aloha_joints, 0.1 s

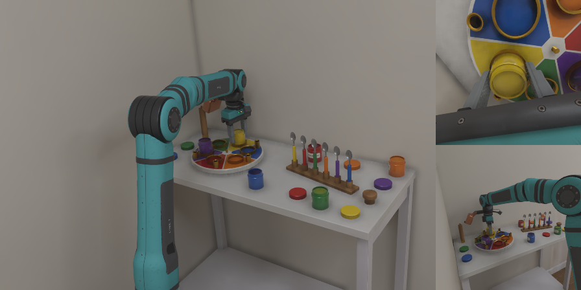R joints 27 11 92 0 77 -66, 685 -320 912, 0 0 -100, -63 78 0, 54. Base. Camera -1040 -204 1690, 91 -2 -42, -7 -99 -11
[0.474, 0.184, 1.609, 0.001, 1.343, -1.150, 0.49, 0.000, 0.000, 0.000]

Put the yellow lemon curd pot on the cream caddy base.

[0.474, 0.185, 1.609, 0.001, 1.343, -1.150, 0.58, 0.000, 0.000, 0.000]
